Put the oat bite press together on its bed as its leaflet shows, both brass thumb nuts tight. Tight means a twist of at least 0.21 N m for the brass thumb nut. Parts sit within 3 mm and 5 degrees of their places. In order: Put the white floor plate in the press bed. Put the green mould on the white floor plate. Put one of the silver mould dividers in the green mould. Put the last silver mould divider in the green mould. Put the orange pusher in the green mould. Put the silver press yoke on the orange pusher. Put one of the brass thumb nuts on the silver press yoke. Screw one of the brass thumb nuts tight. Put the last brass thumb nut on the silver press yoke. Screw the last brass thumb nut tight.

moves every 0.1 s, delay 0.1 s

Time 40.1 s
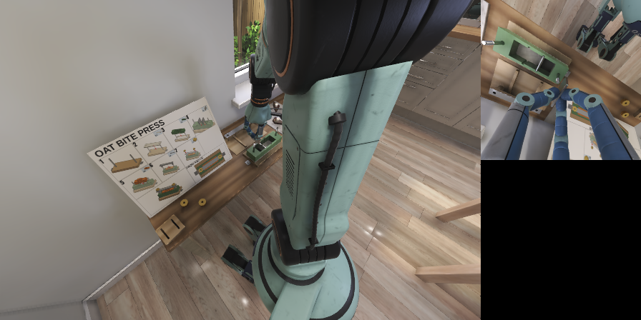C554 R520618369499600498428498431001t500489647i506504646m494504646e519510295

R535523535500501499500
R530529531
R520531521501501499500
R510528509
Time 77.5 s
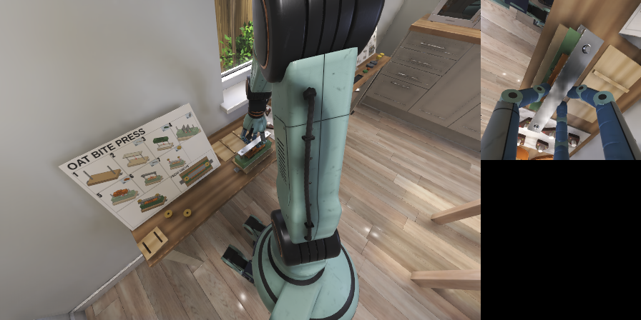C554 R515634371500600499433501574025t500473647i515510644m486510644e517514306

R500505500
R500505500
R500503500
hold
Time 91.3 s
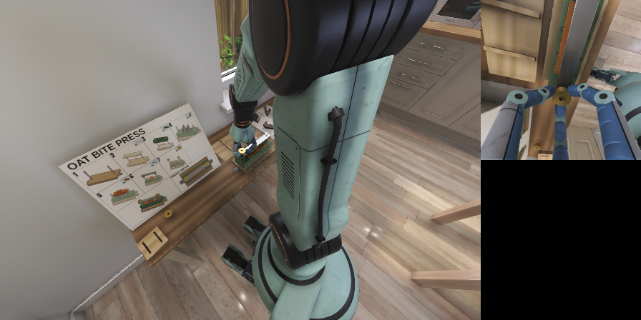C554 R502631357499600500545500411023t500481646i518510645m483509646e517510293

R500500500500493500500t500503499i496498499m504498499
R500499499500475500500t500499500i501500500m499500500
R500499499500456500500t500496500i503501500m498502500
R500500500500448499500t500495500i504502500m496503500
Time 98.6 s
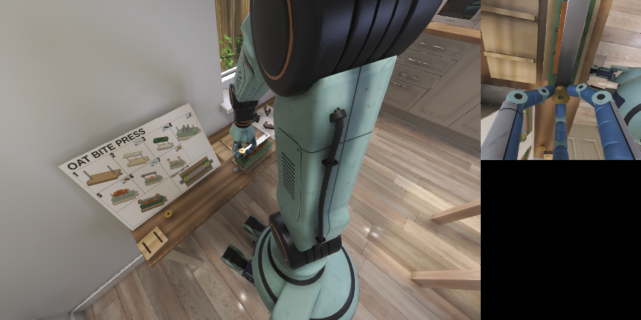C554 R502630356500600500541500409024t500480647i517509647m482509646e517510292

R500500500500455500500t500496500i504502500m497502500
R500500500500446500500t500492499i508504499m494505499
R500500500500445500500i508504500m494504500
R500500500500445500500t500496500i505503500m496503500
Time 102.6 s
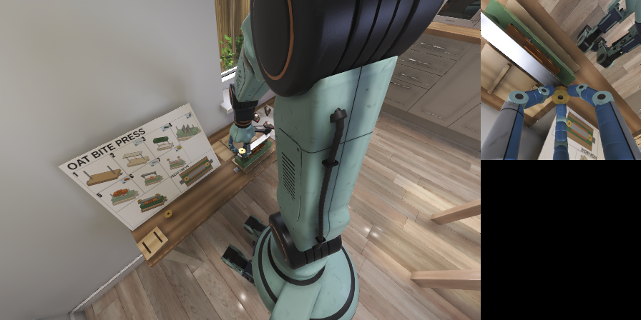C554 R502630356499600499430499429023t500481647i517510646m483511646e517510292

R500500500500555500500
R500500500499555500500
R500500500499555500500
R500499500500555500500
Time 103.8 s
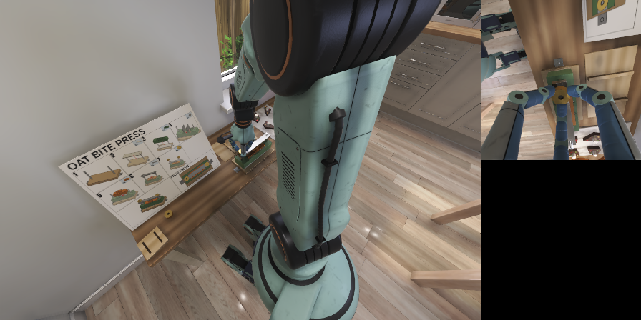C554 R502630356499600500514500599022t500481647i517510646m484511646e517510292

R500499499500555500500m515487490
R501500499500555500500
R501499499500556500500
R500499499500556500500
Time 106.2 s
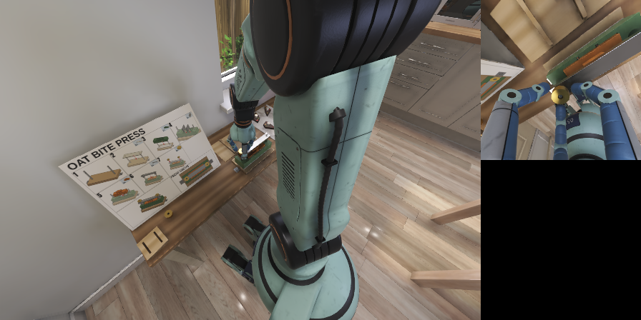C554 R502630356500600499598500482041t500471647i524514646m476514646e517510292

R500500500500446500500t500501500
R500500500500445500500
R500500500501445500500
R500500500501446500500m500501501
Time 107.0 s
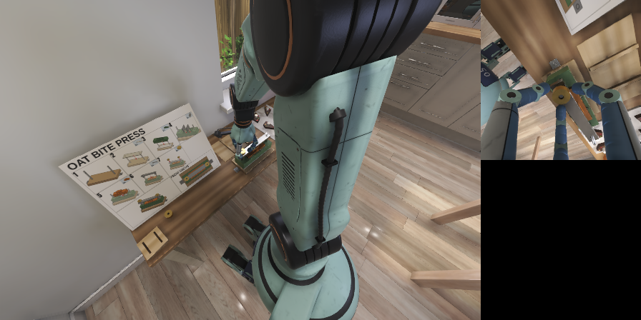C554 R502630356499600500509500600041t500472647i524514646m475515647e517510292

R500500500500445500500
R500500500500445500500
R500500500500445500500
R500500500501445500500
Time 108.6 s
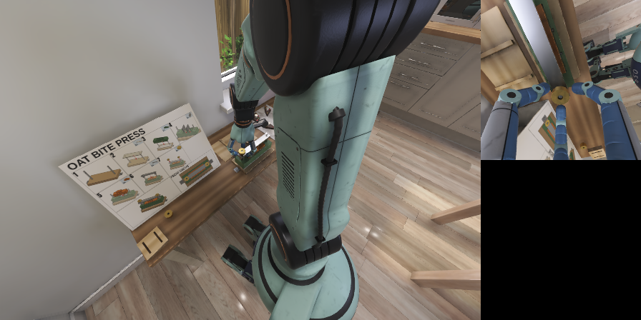C554 R502630356500600499496499400041t500472647i524514646m475515647e517510293

hold
hold
R500500500501502500500t500506500i495497500m506496500
R500500500500504500500t500513500i490494500m511493500
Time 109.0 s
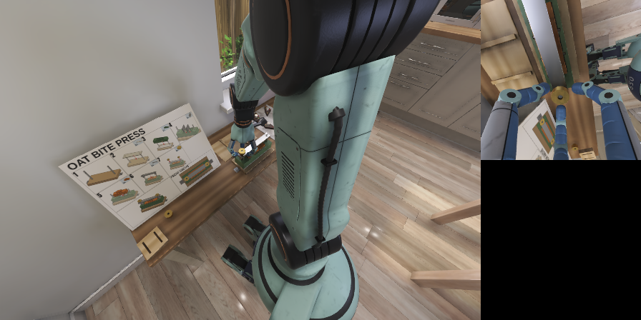C554 R502630356500600500497500400039t500473647i524514646m476514647e517510292

R500500500500507500500i490494500
R500500500500512500500t500503499i497498499m504498498
R500500499500528500500t500505496i494496496m508495495
R500501499500545500500t500511493i486493491m514490490
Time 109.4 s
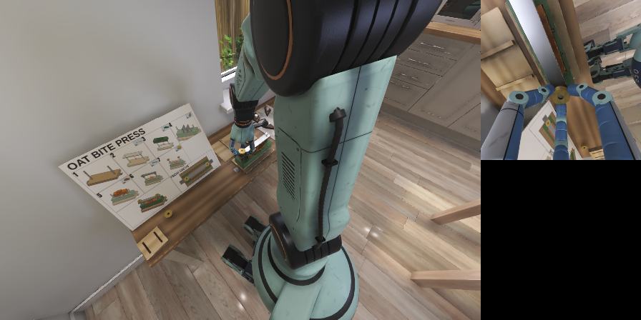C554 R502630356500600500473499404025t500479647i518509646m483511647e517510292

R500500500500553500500t500514492i483492490m517488489
R500499500499555500500i484494491m516489490
R500499500499556500500t500513494i485494492
R500499500500556500500m516488490
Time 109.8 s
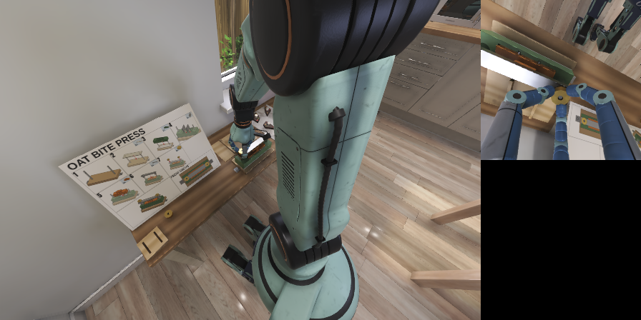C554 R502631356500600499411499454023t500481645i517508645m483511646e517510293

R500499500500555500500
R500499500500555500500
R500499500500556500500
R501499500500555500500i484495492
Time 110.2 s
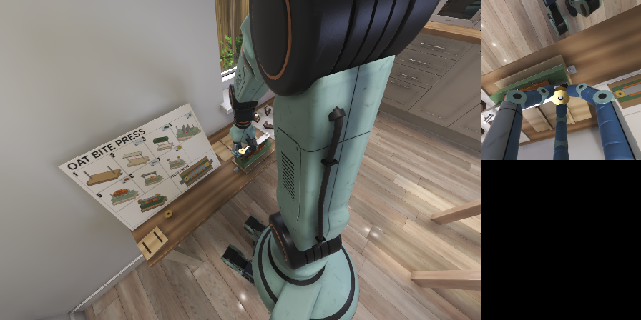C554 R502631356500600500406500535023t500481645i517508645m483511646e517510292

R501499500500555501500
R501499500500555501500
R501499500499555500500t500512495m515487490
R501499500499555500500
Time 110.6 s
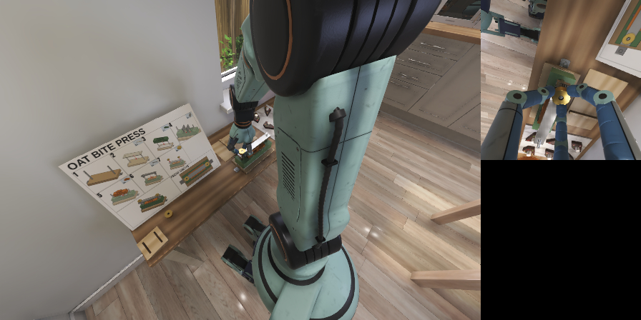C554 R502631356500600500463500593023t500481645i517509645m484511646e517510293

R501499500500556500500
R501499500500555500500
R501499499500554500500
R501499499500555500500
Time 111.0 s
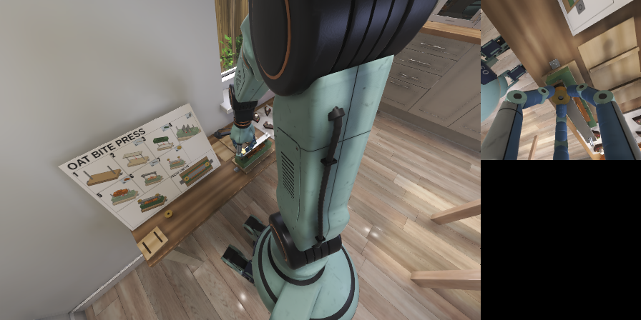C554 R502631356500600500545500590023t500481646i517509645m483510646e517510293

R501499499500555501500
R501499499500555501500
R501499499499555500500t500512494i483495492m514486490
R501499499499554500500
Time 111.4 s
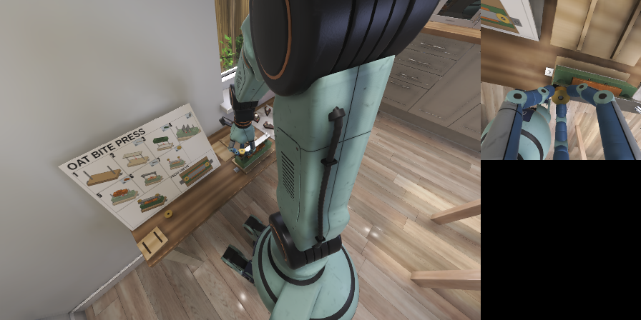C554 R502631356499600499596501528023t500481646i517509645m483510646e517510293

R501499499500556500500
R500499498500556500500
R500499498500555500500
R500499499499555500500
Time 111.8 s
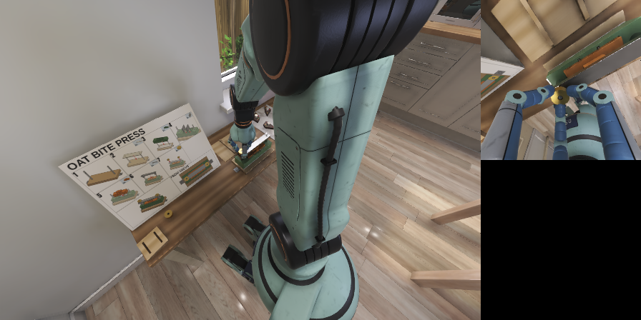C554 R502631356499600500584500446023t500480646i516509645m483509646e517510292

R499499499499550500500
R499499499500543500500
R499499499500526500500
R499499499500509500500
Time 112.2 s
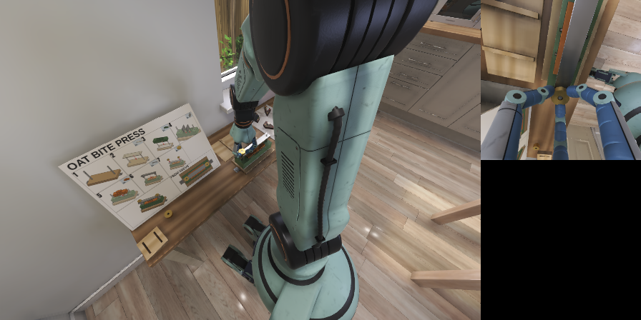C554 R502631356499600500539500408023t500480646i516509645m482509646e517510293

hold
hold
R499499499500498500500t500510496i488496495m512491494
R499499499500493500500t500503498i496499498m504497498
R499499499500475500500t500499500i501500500m499501500
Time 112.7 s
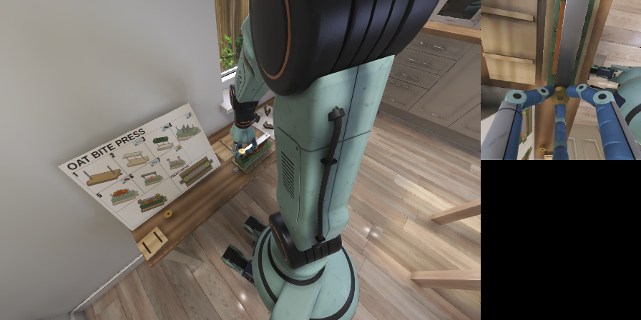C554 R502631356500600500539500408023t500480646i516509645m482509646e517510293

R499499499500457500500t500497500i503501500m497502500
R499499499500449500500t500496500i504502500m496502500
R500500499500447500500t500494500i506504500m495504500
R500500500500448500500i506503501
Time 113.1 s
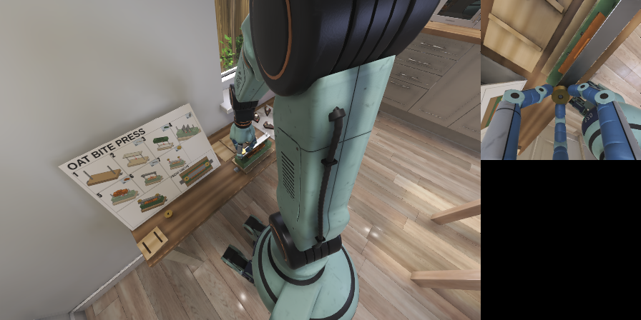C554 R502631356500600499586500449031t500476646i520511645m479511646e517510292

R500500500500448500500i504502501
R500500500500448500500i502501501
R500500500500448500500
R500500500500448500500
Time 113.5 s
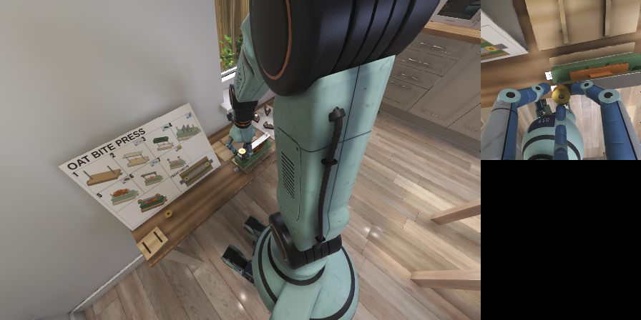C554 R502631356500600499597500525040t500472646i524514646m476514646e517510293

R500500500501449500500
R500500500501448500500
R500500500500448500500
R500500500500448500500
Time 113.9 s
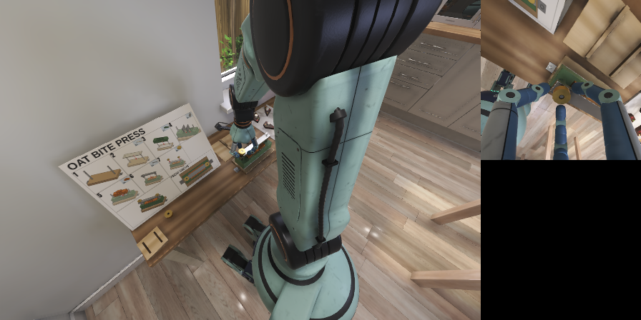C554 R502631356500600500551500586040t500472646i524514646m476514646e517510292

R500500500500449500500
R500500500500449500500
R500500501500448500500
R500500500500448500500
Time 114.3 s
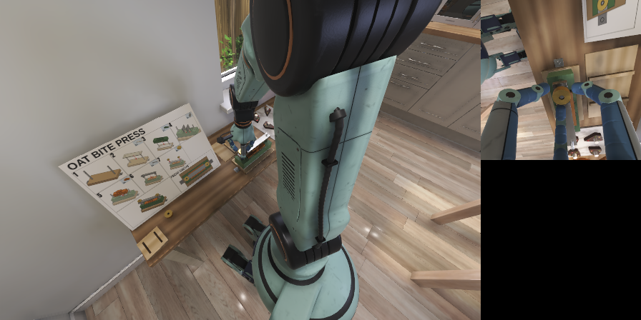C554 R502631356499600500475500597040t500472646i524514646m476514646e517510292

R500500500500448500500
R500500500500448500500
R500500500501448499500
R500500500501448500500
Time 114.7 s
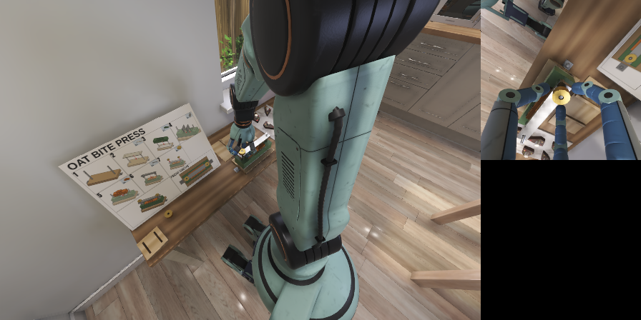C554 R502631356499600499414500550040t500472646i524514646m476514646e517510292

R500500500500449500500
R500500500500449500500
R500500500500448500500
R500500500501448500500
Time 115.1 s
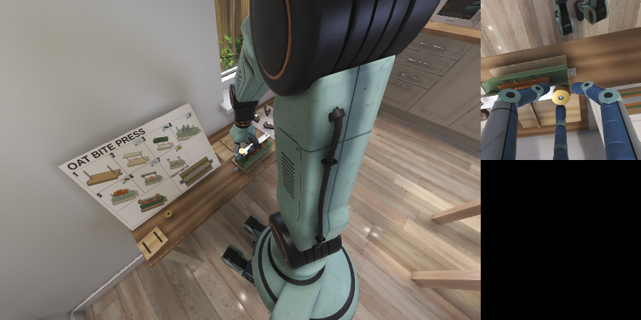C554 R502631356499600499403499475040t500472646i524514646m476514646e517510293

R500500500501448500500
R500500500500448499500
R500500500500452499500
R500500500500471500500
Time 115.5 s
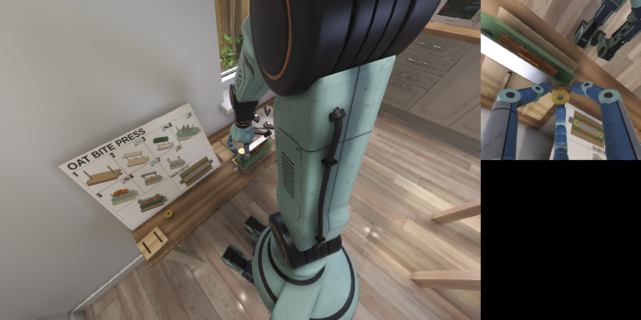C554 R502631356500600499449499414040t500472646i524514646m476514646e517510293

R500500500500490500500
hold
R500500500500500500500
hold
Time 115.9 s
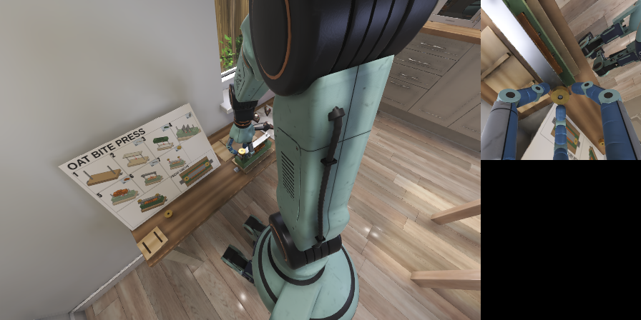C554 R502631356500600499465499406040t500472646i524514646m476514646e517510293

hold
R500500500500502500500t500505500i495497500m504498500
R500500500500504500500t500511500i490494500m509495500
R500500500500506500500t500511500i490494500m509495500
R500500500500511500500t500501500i497499499m502499500
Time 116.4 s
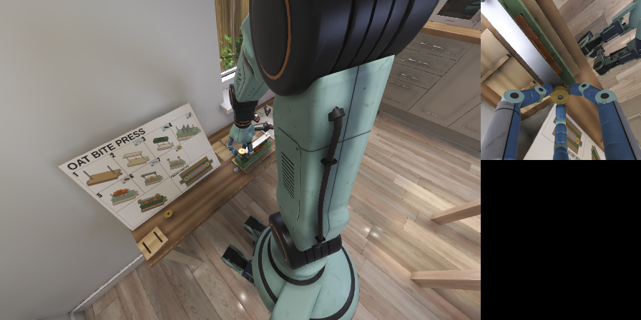C554 R502631356500600499460499408026t500479647i518510647m482511647e517510293

R500500500500528500500t500505497i493496495m507496496
R500501500500546500500t500511494i485492491m513491492
R500500500500553500500t500515493i483490490m517488490
R500500500500555500500t500513494i484491492m515488491
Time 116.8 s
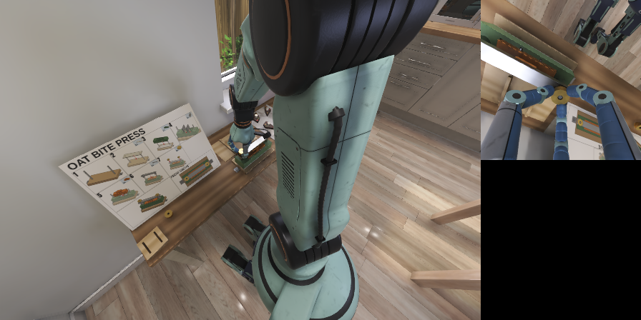C554 R502631356500600499415499447023t500480646i516509645m483511645e517510293

R500500500500555500500i485491492
R501499500500556500500
R501499500500555500500t500513494m515488491
R501500500500555501500
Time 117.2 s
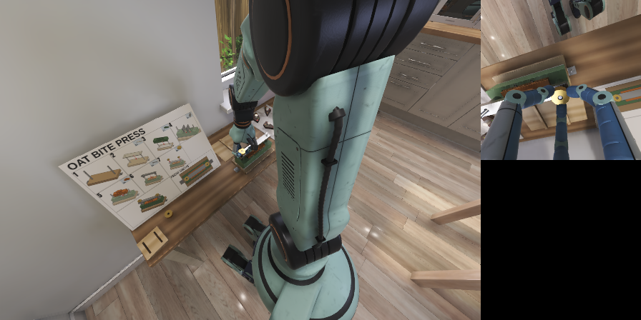C554 R502631356500600500404500527023t500480646i516510645m483511645e517510292

R501500500500556501500
R501499500499556500500
R501499500499555500500
R501500499500554500500m514486491
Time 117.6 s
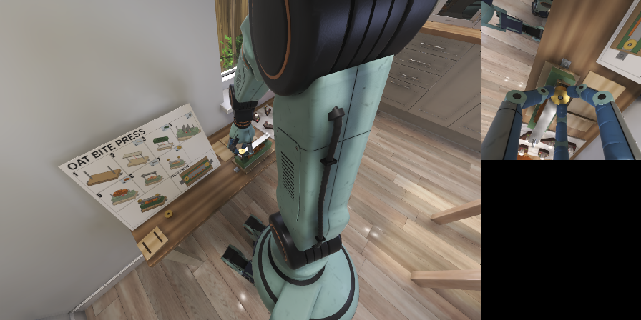C554 R502631356500600499455501589023t500480646i516510645m483511645e517510293

R501500499500556500500
R501499499500555500500
R501499499500555500500
R501500499500554501500
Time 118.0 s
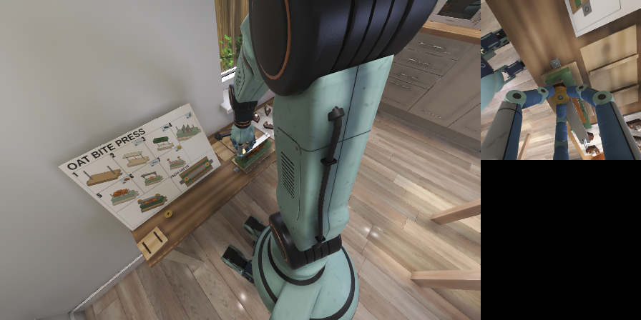C554 R502631356500600500537500593023t500480646i516510645m483511645e517510293

R501500499499546501500
R501499498499538500500
R500499498500536500500
R500500498500534500500
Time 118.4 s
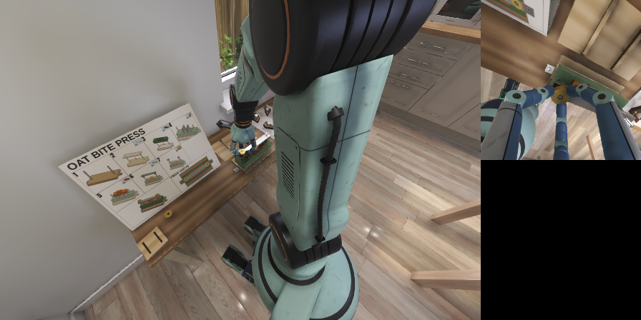C554 R502631356499600500585501553023t500480646i516509645m484511645e517510292

R500499498500534500500i485491492m513485491
R500499499500534500500
R500500499499534500500
R499499499499535500500
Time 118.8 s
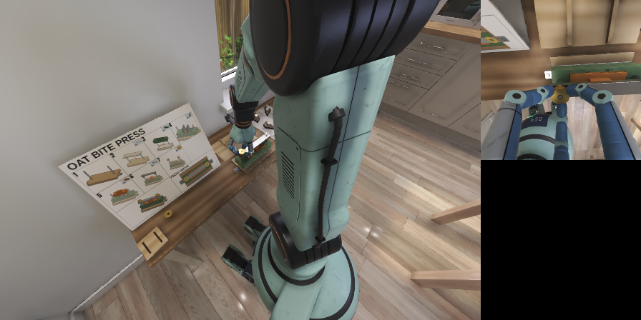C554 R503631356500600499600500505023t500479646i517508646m484511645e517510293

R499499499500535500500i484493492m511484491
R499500499500535500500
R499500500500534500500i482495492
R501500501500533500500i479496491m510490494
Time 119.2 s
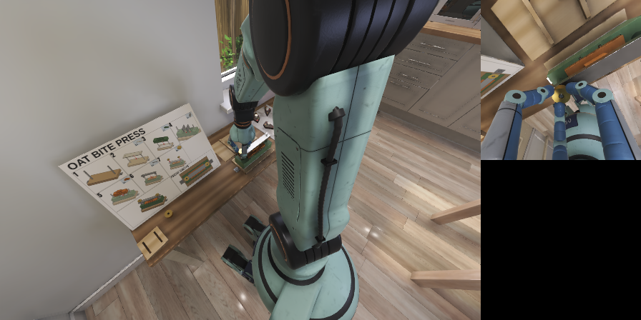C554 R502631356500600499589500455023t500480646i520505646m484506644e517510293

R501499501500525500500
R501500500500516500500i478498491m510489493
R500500499500513500500i480500492m512487492
R500500499500512500500i480502492m512486491
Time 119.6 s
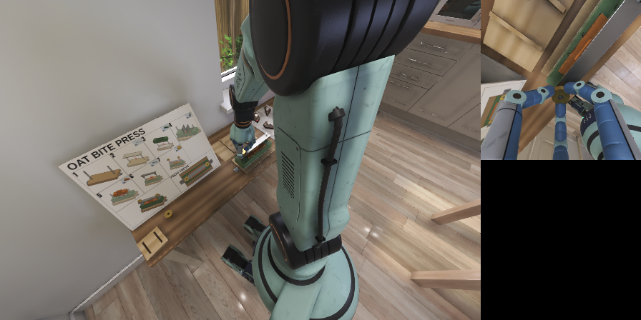C554 R502631356500600500572500431023t500480646i519503645m484510645e517510293

R500500500500512500500
R501500499500512500500i478504492m510483491
R501500499500512500500i478505491m510482491
R500500500500496500500i477507492m510481491
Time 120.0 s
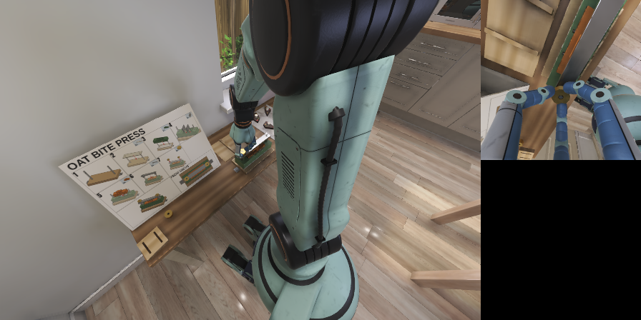C554 R502631356499600500559500419022t500481645i519502645m484511645e517510293

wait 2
Ri478507491
hold
Rt500506497i489502496m507492496
R499499499t500499500i500499500m501500500
R499493498500499500500t500498500i502501500m498501500
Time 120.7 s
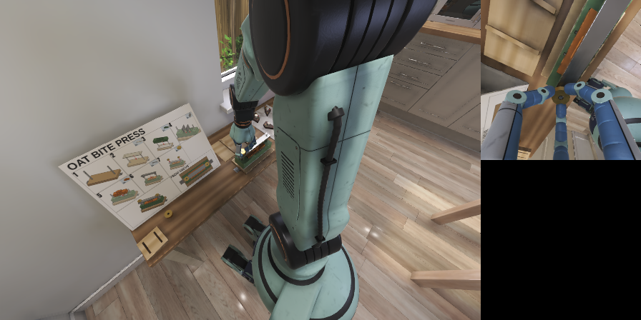C554 R502631356499600499566500425024t500480645i519504646m483511645e517510293

R497483497501497500500t500496500i503502500m496501500
R489480491503490501500t500494500i505506500m494502500
R478487481506478502500t500494501i504507501m495502501
R472495475509470503500i503507501
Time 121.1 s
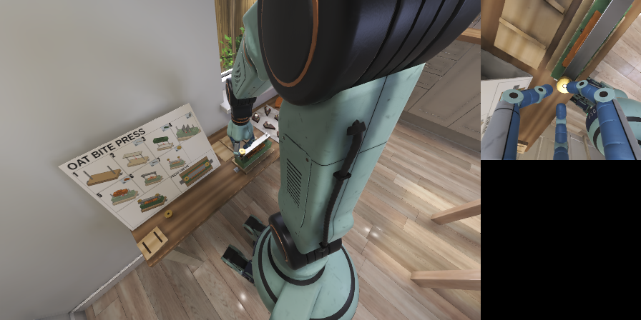C554 R497624352498600504578504438035t500474646i524509646m478513646e519508284

R471498475510468503500t500498501m498501501
R472499476510467503500i500503500
R474499477510467503500
R475500478510467502500
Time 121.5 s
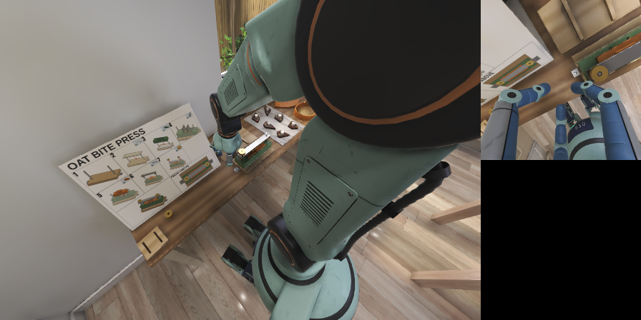C554 R485624342489598517598514483039t500473647i524513646m476514646e526507274

R475500479510467502500
R476500479510467502500
R476500480511468501500
R477501480511468501500
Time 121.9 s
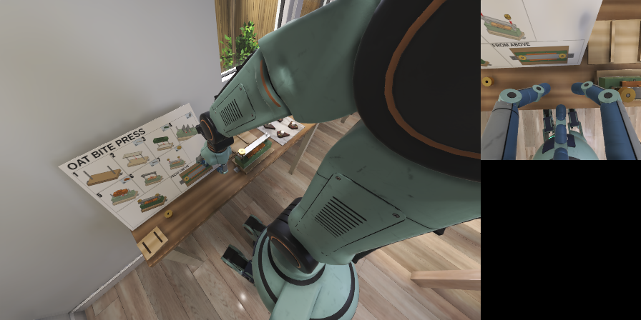C554 R474623333478594524593513534039t500472647i524514646m476514646e532506270

R477501480511468500500
R477501480511468499500
R476502480509467497500
R475502480507467495500
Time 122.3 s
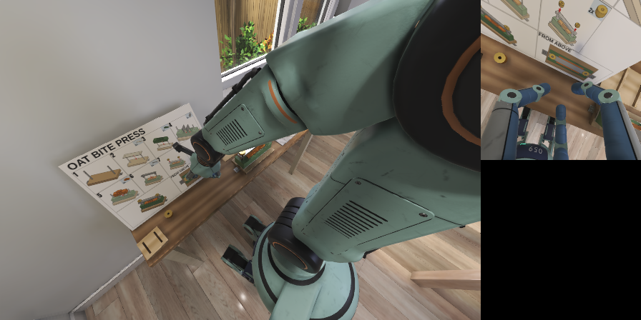C554 R464624325468591525566503575039t500472647i524514646m476514647e534506272

R475503480506468492500
R476504480504468490500
R476505481503468489500
R476506481503468489500
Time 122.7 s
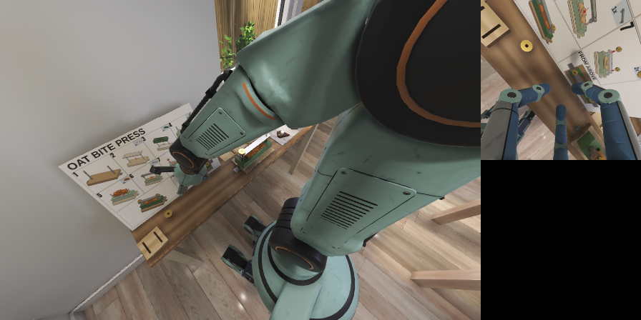C554 R453626317471594517522490597039t500472647i524514646m476514647e528507278

R475507481502467489500
R475508482501468490500
R476511481501468490500
R477515481501468490500
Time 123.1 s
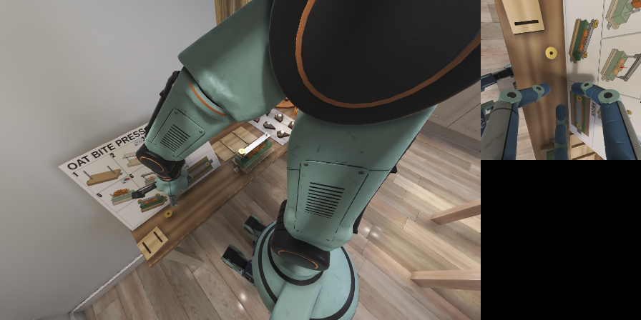C554 R443630308481598507471487595039t500472647i524514646m476514647e516509284

R477518482500468490500
R478523484499467490500
R481529486499467491500
R487531489499472492500
